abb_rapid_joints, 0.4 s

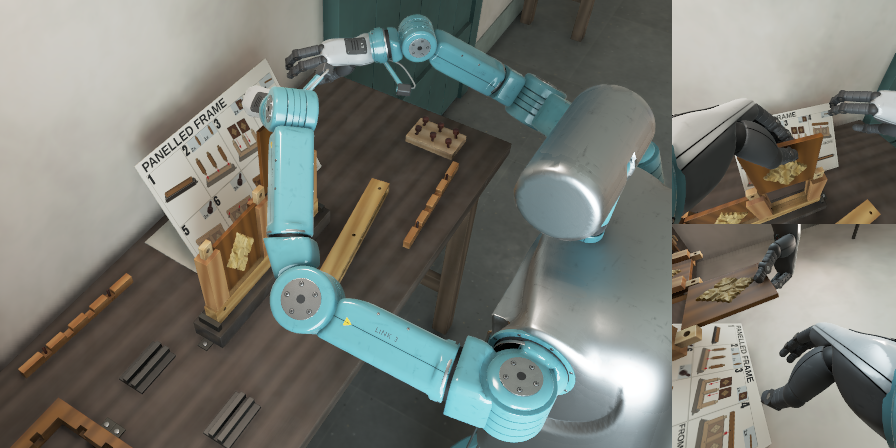R joints 75 41 -39 89 72 -42 -29, 692 -191 339, 71 20 -68, 38 70 60, 60, tips 15 9 124, 21 84 125, 4 85 125. L joints 100 10 -56 71 60 -75 71, 644 -40 371, 4 -59 -81, -100 -6 -1, 3, tips 15 -36 125, 22 -53 125, 3 -56 125. Torso joints 262. Base. Camera 25 758 1239, 35 -55 -76, -85 -53 0
T_ROB_R: MoveAbsJ [74.5,41.0,-39.4,89.1,72.0,-41.7,-29.3], vmax, fine, tool0;
T_ROB_R: g_MoveTo 60.2;
T_ROB_R: Set_thumb [15.2,9.2,124.2];
T_ROB_R: Set_index [21.4,84.0,125.3];
T_ROB_R: Set_middle [3.8,84.7,125.4];
T_ROB_L: MoveAbsJ [99.8,9.9,-56.4,71.1,59.8,-75.0,70.6], vmax, fine, tool0;
T_ROB_L: g_MoveTo 3.3;
T_ROB_L: Set_thumb [15.4,-36.0,124.9];
T_ROB_L: Set_index [22.1,-53.1,125.3];
T_ROB_L: Set_middle [3.4,-55.5,125.3];
Set_torso [261.9];
Set_base [0.0,0.0,0.0];

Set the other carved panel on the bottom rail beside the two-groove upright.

T_ROB_R: MoveAbsJ [74.5,41.0,-39.4,89.2,72.0,-41.7,-29.3], vmax, fine, tool0;
T_ROB_R: g_MoveTo 60.4;
T_ROB_R: Set_thumb [15.3,8.9,124.2];
T_ROB_R: Set_index [21.4,84.2,125.3];
T_ROB_R: Set_middle [4.5,85.0,125.5];
T_ROB_L: MoveAbsJ [98.1,10.5,-56.8,72.7,58.8,-74.2,71.2], vmax, fine, tool0;
T_ROB_L: g_MoveTo 0.0;
T_ROB_L: Set_thumb [19.2,-49.6,120.5];
T_ROB_L: Set_index [20.7,-43.1,121.4];
T_ROB_L: Set_middle [3.7,-52.6,124.2];
